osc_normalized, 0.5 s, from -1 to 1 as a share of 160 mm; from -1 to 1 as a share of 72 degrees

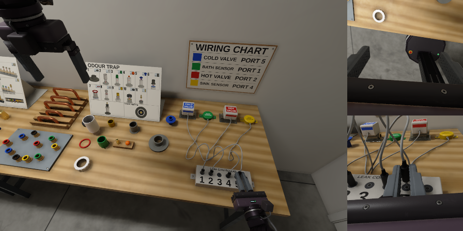R 397 -244 77, 99 10 -13, 11 -99 0, 12. L 449 304 486, 0 0 -100, 0 -100 0, 110. Base. Camera 133 5 715, 67 4 -74, 7 -100 0

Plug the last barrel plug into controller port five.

[0.000, 0.000, -0.004, 0.000, 0.000, 0.000, 0.99, 0.000, 0.000, 0.000, 0.000, 0.000, 0.000, -1.00, 0.000, 0.000, 0.000]
